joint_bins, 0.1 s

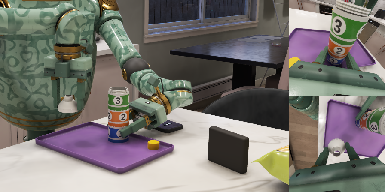R joints 102 53 -94 115 127 -108 -20, 435 -234 104, -1 -1 -100, 90 44 -1, 53. L joints 54 -11 -23 46 109 -98 126, 519 -138 33, -24 -91 -34, -97 26 -1, 53. Torso joints 338. Camera 1354 -1004 421, -63 73 -24, 75 66 2

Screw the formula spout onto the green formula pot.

128 123 135 122 137 117 92 96 128 128 128 128 128 128 128 93 128
